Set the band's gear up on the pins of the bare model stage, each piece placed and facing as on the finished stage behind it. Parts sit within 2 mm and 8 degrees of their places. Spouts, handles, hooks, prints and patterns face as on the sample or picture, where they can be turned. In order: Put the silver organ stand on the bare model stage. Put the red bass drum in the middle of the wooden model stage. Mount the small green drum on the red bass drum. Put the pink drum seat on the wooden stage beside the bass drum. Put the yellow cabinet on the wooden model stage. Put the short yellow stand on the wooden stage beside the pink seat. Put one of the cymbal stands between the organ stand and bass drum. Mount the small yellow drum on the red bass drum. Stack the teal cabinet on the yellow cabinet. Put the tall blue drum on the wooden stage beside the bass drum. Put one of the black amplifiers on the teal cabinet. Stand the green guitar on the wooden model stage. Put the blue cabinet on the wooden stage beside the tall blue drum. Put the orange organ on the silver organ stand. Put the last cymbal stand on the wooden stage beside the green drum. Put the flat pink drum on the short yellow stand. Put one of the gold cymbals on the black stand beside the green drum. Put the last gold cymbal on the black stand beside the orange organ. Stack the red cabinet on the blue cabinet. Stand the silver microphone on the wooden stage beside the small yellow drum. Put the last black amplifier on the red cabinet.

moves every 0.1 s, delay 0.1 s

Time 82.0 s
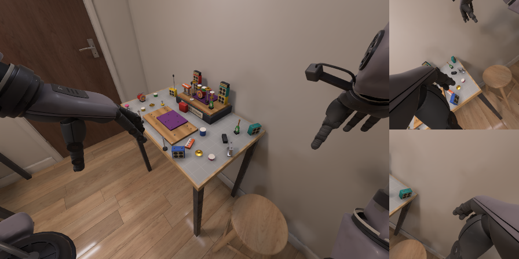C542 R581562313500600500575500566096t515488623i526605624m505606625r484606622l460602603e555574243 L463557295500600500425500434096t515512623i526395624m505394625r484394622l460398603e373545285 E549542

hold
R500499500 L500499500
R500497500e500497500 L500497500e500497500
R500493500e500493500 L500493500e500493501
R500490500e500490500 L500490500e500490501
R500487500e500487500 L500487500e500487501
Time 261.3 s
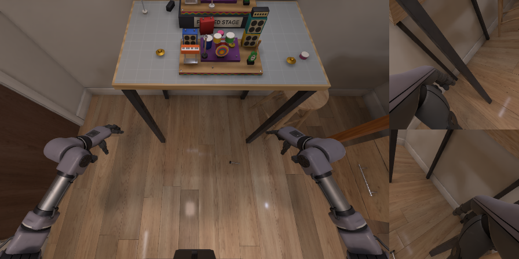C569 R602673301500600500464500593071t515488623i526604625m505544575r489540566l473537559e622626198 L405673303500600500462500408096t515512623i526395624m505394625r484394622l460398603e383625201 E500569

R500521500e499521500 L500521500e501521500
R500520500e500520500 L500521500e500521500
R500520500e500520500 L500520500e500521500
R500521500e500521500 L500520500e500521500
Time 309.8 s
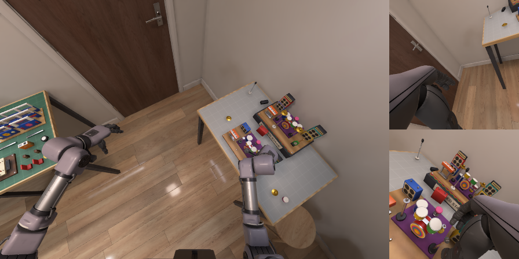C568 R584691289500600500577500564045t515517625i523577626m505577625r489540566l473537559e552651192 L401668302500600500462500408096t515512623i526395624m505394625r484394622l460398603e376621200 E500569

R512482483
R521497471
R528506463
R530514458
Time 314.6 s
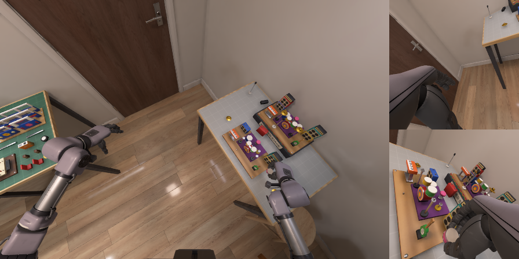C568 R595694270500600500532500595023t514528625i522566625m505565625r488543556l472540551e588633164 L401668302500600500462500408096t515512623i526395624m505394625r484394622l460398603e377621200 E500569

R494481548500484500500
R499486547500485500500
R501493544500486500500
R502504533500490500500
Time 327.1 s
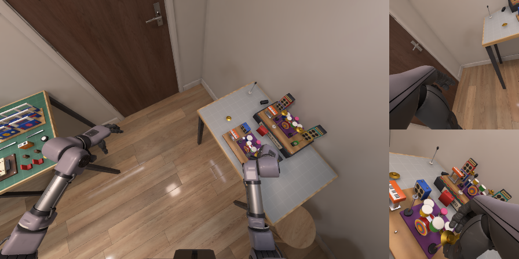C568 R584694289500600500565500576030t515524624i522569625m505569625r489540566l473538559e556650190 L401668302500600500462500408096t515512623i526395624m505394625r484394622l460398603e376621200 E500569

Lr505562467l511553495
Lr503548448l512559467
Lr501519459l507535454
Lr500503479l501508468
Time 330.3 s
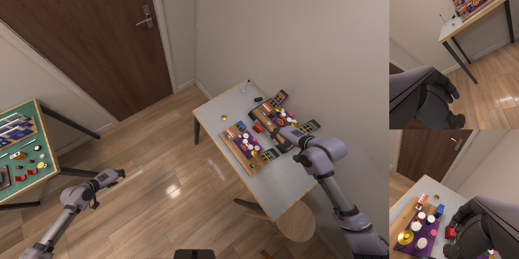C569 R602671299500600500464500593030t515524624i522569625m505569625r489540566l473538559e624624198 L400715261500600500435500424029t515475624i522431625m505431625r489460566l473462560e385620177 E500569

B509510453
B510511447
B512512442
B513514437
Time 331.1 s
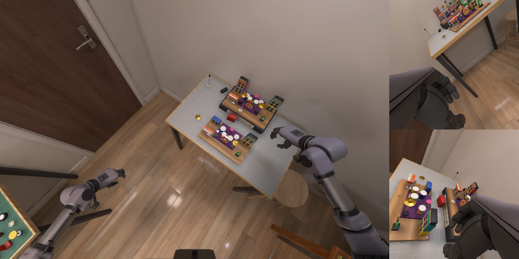C569 R594670298499600500466500594030t515524624i522569625m505569625r489540566l473538559e615623198 L392714262500600500434500425029t515476624i522431625m505431625r489460566l473462560e376619176 E500569

B516517418
B517518416
B517518414
B517518414
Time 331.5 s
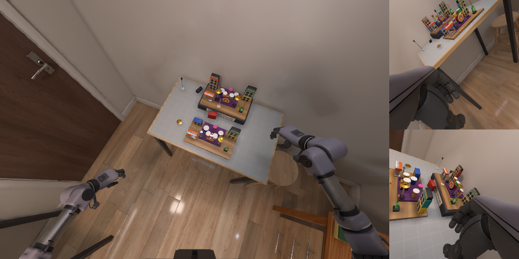C568 R598672302499600500466500594030t515524624i522569625m505569625r489540566l473538559e619624202 L395716266500600500434500425029t515476624i522431625m505431625r489460566l473462560e380621179 E500569

B517518413
B518518413
B517518415
B517518417
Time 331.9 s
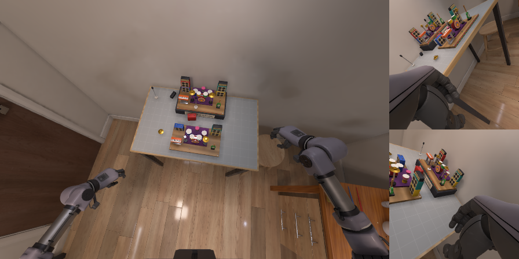C569 R600669299499600500465500594030t515524624i522569625m505569625r489540566l473538559e622622199 L397713263500600500434500425029t515476624i522431625m505431625r489460566l473462560e382618176 E500569

B516517417
B516516422
B515516423
B514515428
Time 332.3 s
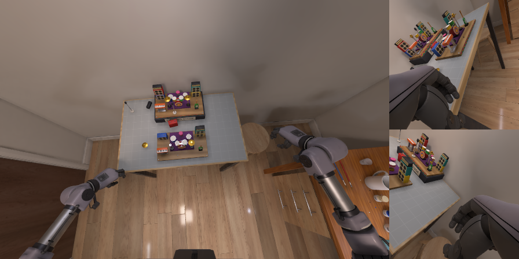C569 R604669297499600500465500594030t515524624i522569625m505569625r489540566l473538559e626621196 L401713259500600500434500425029t515476624i522431625m505431625r489460566l473462560e386618172 E500569

B514515431
L500500500 B513514437
B511513441
B510511447
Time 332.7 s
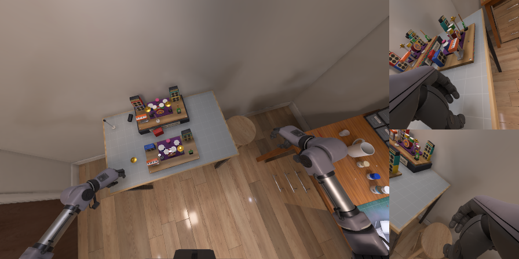C569 R595669297499600500467500594030t515524624i522569625m505569625r489540566l473538559e614622196 L391713265500600500433500426029t515476624i522431625m505431625r489460566l473462560e375618179 E500569

B509510452
B508509459
B507507466
B505506471
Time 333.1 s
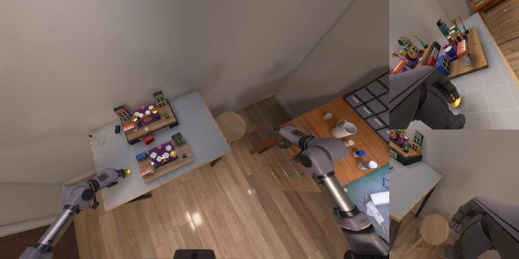C568 R596669301499600500464500593030t515524624i522569625m505569625r489540566l473538559e618621200 L394713263500600500435500424029t515476624i522431625m505431625r489460566l473462560e379618178 E500569

B504505478
B503503486
B501502493
hold
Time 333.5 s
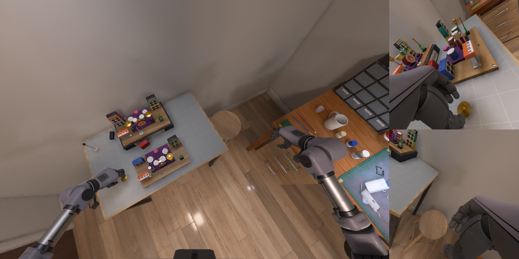C569 R597666303500600500463500593030t515524624i522569625m505569625r489540566l473538559e620619201 L395710262500600500436500423029t515476624i522431625m505431625r489460566l473462560e381615178 E500569

hold
hold
hold
hold
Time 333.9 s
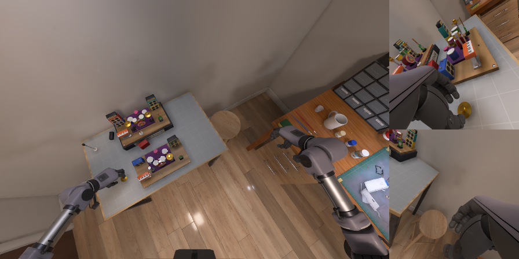C569 R597666303500600500463500593030t515524624i522569625m505569625r489540566l473538559e620619201 L395710262500600500436500423029t515476624i522431625m505431625r489460566l473462560e381615178 E500569

L501509503
L502517505500501500500t500499501i500502500m500501501
L503517505t500496501i499506500m500505501
L501511502500501500500t500495500m500505500
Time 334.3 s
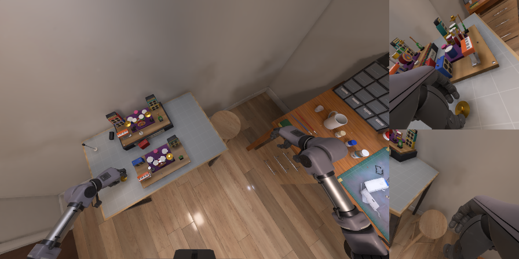C569 R597666303500600500463500593030t515524624i522569625m505569625r489540566l473538559e620619201 L396715263500600500435500424028t515475624i522432626m505431626r489460566l473462560e384619179 E500569

L500507500t500494500i499506500m500507500
L500505500t500495500i499506500m500506500
Lt500496500i499506500m500506500
Lt500495500i499506500m500506500
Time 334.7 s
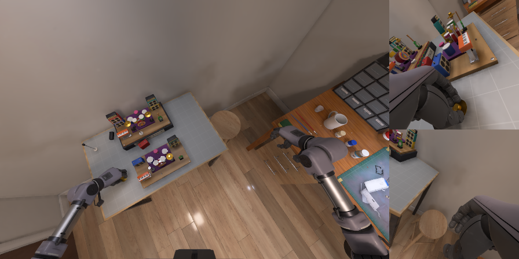C569 R597666303500600500463500593030t515524624i522569625m505569625r489540566l473538559e620619201 L396718263500600500435500424014t515469625i522440626m505439626r489460566l473462560e387623181 E500569

Lt500499499i499507499m500506499
Li500502499m500506499
Lt500496499i500503499m500501500
L500501500t501490498i500504499m500500499r500500499l500500499
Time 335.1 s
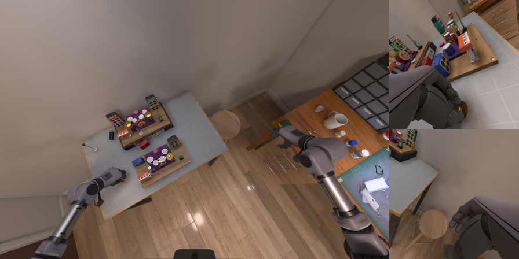C569 R597666303500600500463500593030t515524624i522569625m505569625r489540566l473538559e620619201 L396718263500600500435500424009t515470624i521444625m505447625r489460566l473462560e387623181 E500569

Lt501485496i499506498m500502498r500500497l500500497
Lt501484495i499508497m500504498
L501499500t502485496m500505498r500500497l500500497
L506488502r500500497
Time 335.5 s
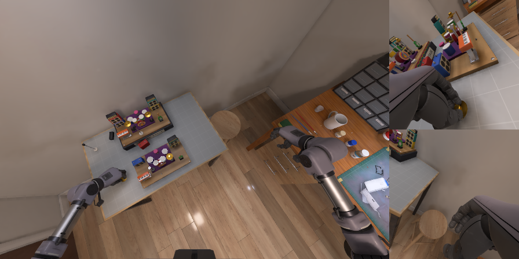C569 R597666303500600500463500593030t515524624i522569625m505569625r489540566l473538559e620619201 L396717263500600500435500424006t514466624i521445626m505446625r489460563l473462557e387623181 E500569

L513476504r500500497l500500498
L524466507
L536463510i499509497r500499497l500499498
L543465513
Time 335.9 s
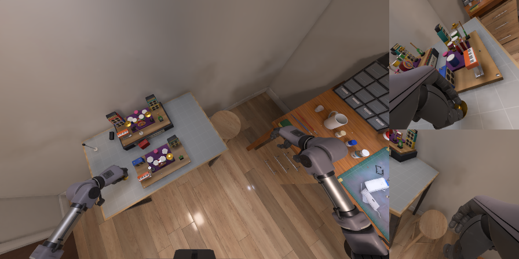C569 R597666303500600500463500593030t515524624i522569625m505569625r489540566l473538559e620619201 L404707265500600500435500424006t514466625i521444626m505446625r489460560l473462555e385619178 E500569

L546467513t502487496r500499497l500499498
L546470513
L547470514
L545476514r500499499l500499499
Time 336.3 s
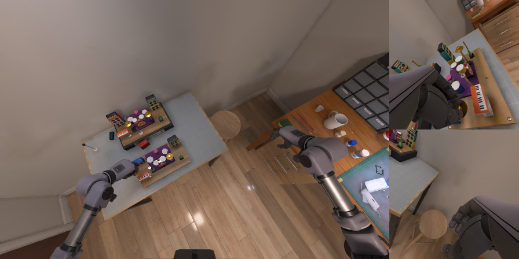C569 R597666303500600500463500593030t515524624i522569625m505569625r489540566l473538559e620619201 L423693271500600500435500424006t514466624i521444626m505446625r488459557l473461552e396627175 E500569

L543482513
L532495509
L519505505
L507507502
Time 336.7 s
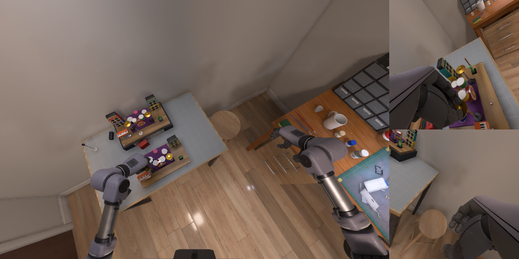C569 R597666303500600500463500593030t515524624i522569625m505569625r489540566l473538559e620619201 L438688276500600500435500424006t514466624i521444626m505446625r488458556l472460552e421641178 E500569

L503503501
hold
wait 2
L499501500
L499502499
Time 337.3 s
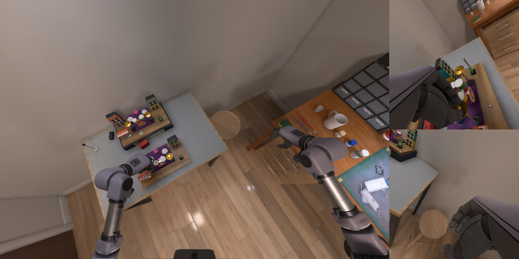C569 R597666303500600500463500593030t515524624i522569625m505569625r489540566l473538559e620619201 L440689276500600500435500424006t514466624i521444626m505446625r488458556l472460552e426642179 E500569

L499503499
L499504499
L500504500
L500504500
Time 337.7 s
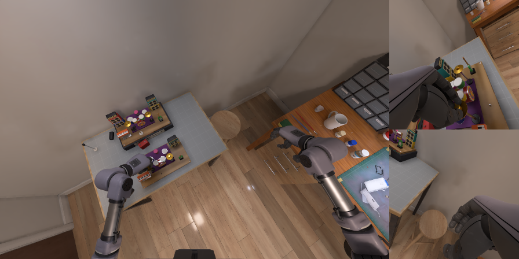C569 R597666303500600500463500593030t515524624i522569625m505569625r489540566l473538559e620619201 L439690276500600500435500424006t514466624i521444626m505446625r488458556l472460552e426642178 E500569

L500504500
L500503500
hold
hold
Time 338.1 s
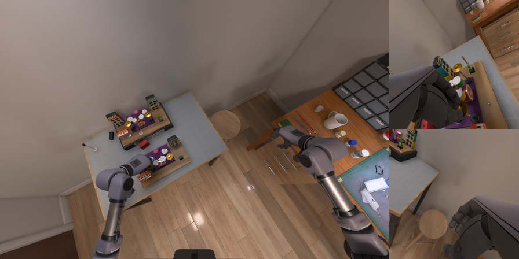C569 R597666303500600500463500593030t515524624i522569625m505569625r489540566l473538559e620619201 L439691276500600500435500424006t514466624i521444626m505446625r488458556l472460552e426642178 E500569

Lt503486496m500504499r500499500l500499499
hold
Lt502490497i499507497m500503499
Lt500496499i500502499m500501499r500501500l500501500
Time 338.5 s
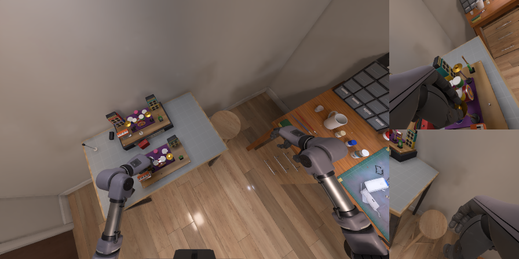C569 R597666303500600500463500593030t515524624i522569625m505569625r489540566l473538559e620619201 L439691276500600500435500424006t515466625i521444626m505446625r488457556l472460551e426642178 E500569

L500501500500499500500t499500500i500499500m500499500l500501501
Lt499500500
L500501500500500500500t500501500i500499500m500499500
Li500499500m500498500
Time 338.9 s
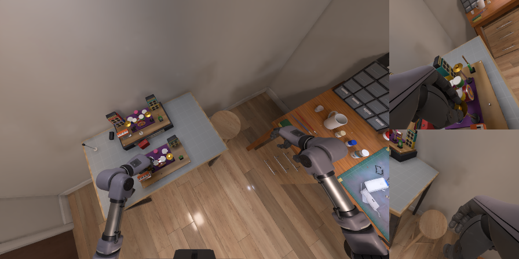C569 R597666303500600500463500593030t515524624i522569625m505569625r489540566l473538559e620619201 L439691276500600500435500424009t514468625i521443626m505445625r488458556l472460551e426642178 E500569

Lt500503500i500497500m500496500
Lt500506499i501491499m500491500r500501503l500501502
Lt501510499i501487499m500489500r500501505l500501504
L500500500t501507499i501489499r500502507l500501505
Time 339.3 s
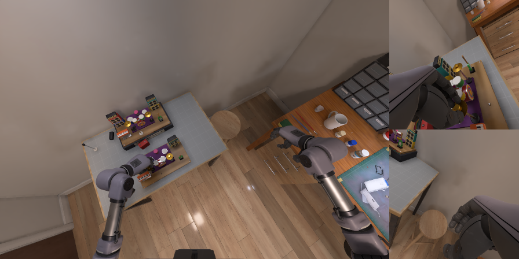C569 R597666303500600500463500593030t515524624i522569625m505569625r489540566l473538559e620619201 L439692276500600500435500424016t514471625i522439626m505440625r488458557l472461552e426642178 E500569

L499498500500499500500t501500500i500499500m500498500r500501506l500501505
L495493501500492500500t500500501i500500501m500498500r500501505
L489489503500484500500t500504501i500497501m500495501l500501502
L484491505500475500500t500508500i501492500m500491500
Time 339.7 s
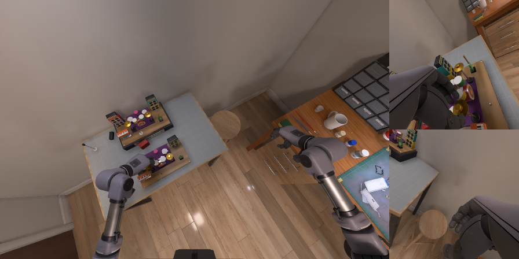C569 R597666303500600500463500593030t515524624i522569625m505569625r489540566l473538559e620619201 L438691276500600500439500421029t515476624i522431625m505433625r489460565l473462558e426642178 E500569

L481496508500469500500t500510500i501490500m500489501l500500501
L482500509500467500500t500511500i501490500m500489500
L482503509500466501500t500511500i501490500m500489500
L484505510500466501500t500511500i501490500m500490500
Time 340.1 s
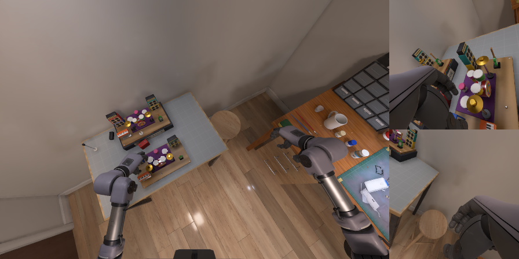C569 R597666303500600500463500593030t515524624i522569625m505569625r489540566l473538559e620619201 L431688279501600500476500403052t515487625i523420626m505420626r489460566l473462559e430642175 E500569

L485506511500466501500t500506500
L486506512500466501500
L488506512500467501500
L490507512500466501500
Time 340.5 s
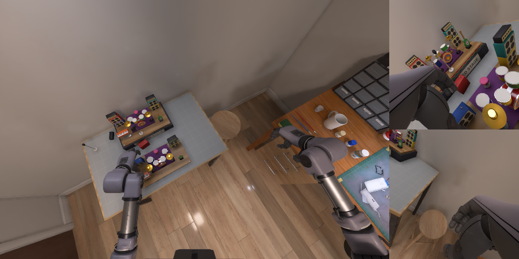C569 R597666303500600500463500593030t515524624i522569625m505569625r489540566l473538559e620619201 L424690283501600500525500403071t515497625i524411626m505410626r489460566l473462560e442644179 E500569

L491507513500466500500
L492507514500466500500
L492507515500466501500
L494507516500467501500
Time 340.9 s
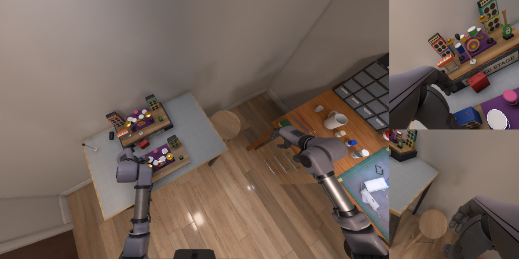C569 R597666303500600500463500593030t515524624i522569625m505569625r489540566l473538559e620619201 L420693288501600500568499427071t515497625i524411626m505410626r489460566l473462560e450647190 E500569

L496506516499467501500
L497506517499466500500
L498506517500467500500
L499506518500466501500
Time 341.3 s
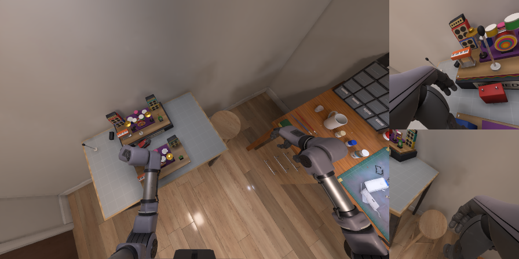C569 R597666303500600500463500593030t515524624i522569625m505569625r489540566l473538559e620619201 L418696295501600500595499468071t515497625i524410626m505410626r489460566l473462560e454649206 E500569

L501506519500466500500
L502506520500466500500
L502506520499466500500
L504506520499467500500
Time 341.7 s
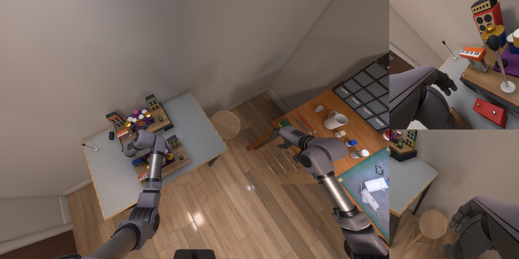C569 R597666303500600500463500593030t515524624i522569625m505569625r489540566l473538559e620619201 L418699303500600501598500517071t515497625i524410626m505410626r489460566l473462560e454647226 E500569

L505506520500469500500
L504505517500474500500
L503503513500481500500
L502502506500490500500
